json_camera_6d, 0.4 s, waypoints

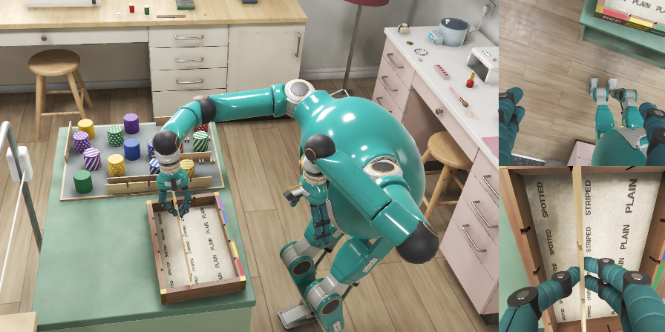R -213 135 1628, 7 86 51, 96 -19 18, 0, tips 0 -8 144, 12 7 146, -12 7 146. L 151 141 1420, -5 77 64, -43 -59 68, 126, tips 0 75 145, 12 -74 147, -12 -74 147. Base. Camera 1242, 6 -78 -63
{"right": {"position": [-0.213, 0.135, 1.628], "rotation": [-0.252, -0.482, 0.839, 0.965, -0.190, 0.181], "gripper": 0.000, "thumb": [0.000, -0.008, 0.144], "index": [0.012, 0.007, 0.146], "middle": [-0.012, 0.007, 0.146]}, "left": {"position": [0.151, 0.141, 1.420], "rotation": [-0.902, 0.236, -0.362, -0.428, -0.593, 0.682], "gripper": 0.126, "thumb": [0.000, 0.075, 0.145], "index": [0.012, -0.074, 0.147], "middle": [-0.012, -0.074, 0.147]}, "base": [0.000, 0.000, 0.000]}

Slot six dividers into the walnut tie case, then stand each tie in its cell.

{"right": {"position": [-0.216, 0.137, 1.636], "rotation": [-0.250, -0.488, 0.836, 0.965, -0.198, 0.173], "gripper": 0.000, "thumb": [0.000, 0.018, 0.128], "index": [0.012, -0.015, 0.134], "middle": [-0.012, -0.016, 0.133]}, "left": {"position": [0.151, 0.141, 1.420], "rotation": [-0.902, 0.236, -0.361, -0.428, -0.592, 0.682], "gripper": 0.126, "thumb": [0.000, 0.075, 0.145], "index": [0.012, -0.074, 0.147], "middle": [-0.012, -0.074, 0.147]}, "base": [0.000, 0.000, 0.000]}
